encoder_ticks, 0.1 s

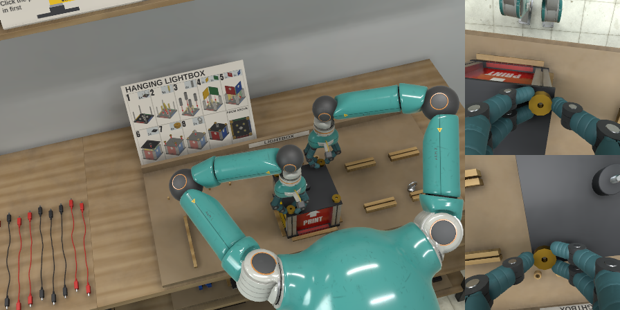R joints 154 53 -109 103 -55 74 162, 468 -59 161, 0 0 -100, 7 100 0, 17, tips 0 -17 145, 12 17 146, -12 17 146. L joints 114 54 -49 132 -68 105 -159, 328 85 159, 0 0 -100, -7 100 0, 17, tips 0 17 145, 12 -17 146, -12 -16 146. Torso joints 362. Base. Camera -558 350 1549, 63 -8 -77, -22 -97 -8
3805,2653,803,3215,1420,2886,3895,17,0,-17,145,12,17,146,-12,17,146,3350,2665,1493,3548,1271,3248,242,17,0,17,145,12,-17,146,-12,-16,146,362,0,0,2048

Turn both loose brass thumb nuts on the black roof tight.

3787,2658,832,3212,1406,2906,3756,20,0,-19,145,12,19,146,-12,19,146,3378,2681,1464,3549,1281,3222,382,19,0,19,145,12,-19,146,-12,-18,146,361,0,0,2048
